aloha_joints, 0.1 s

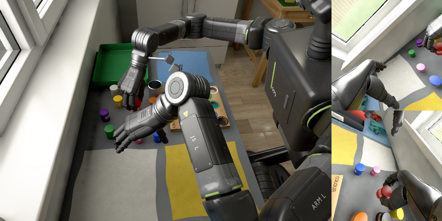R joints 90 37 -70 94 84 -66 -6, 571 -81 87, 0 0 -100, 50 87 0, 28, tips 15 26 124, 24 68 126, 6 69 125, -10 41 57, -21 40 52. L joints 100 41 -67 115 62 -97 66, 530 144 176, 0 0 -100, -100 0 0, 96, tips 15 12 123, 21 -106 124, 4 -106 125, -13 -107 122, -28 -104 102. Torso joints 152. Base. Camera 476 502 687, -1 -67 -74, -100 1 0
[1.745, 0.724, -1.172, 2.007, 1.083, -1.695, 1.150, 1.00, 0.015, 0.012, 0.123, 0.021, -0.106, 0.124, 0.004, -0.106, 0.125, -0.013, -0.107, 0.122, -0.028, -0.104, 0.102, 1.567, 0.646, -1.215, 1.636, 1.474, -1.160, -0.112, 0.29, 0.015, 0.026, 0.124, 0.024, 0.068, 0.126, 0.006, 0.069, 0.125, -0.010, 0.041, 0.057, -0.021, 0.040, 0.052, 0.152, 0.000, 0.000, 0.000]

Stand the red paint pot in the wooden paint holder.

[1.745, 0.724, -1.172, 2.007, 1.083, -1.696, 1.150, 1.00, 0.015, 0.012, 0.123, 0.021, -0.106, 0.124, 0.004, -0.106, 0.125, -0.013, -0.107, 0.122, -0.028, -0.104, 0.102, 1.576, 0.726, -1.214, 1.776, 1.482, -1.170, -0.040, 0.13, 0.016, 0.036, 0.121, 0.023, 0.062, 0.124, 0.006, 0.064, 0.124, -0.011, 0.042, 0.056, -0.021, 0.041, 0.051, 0.152, 0.000, 0.000, 0.000]
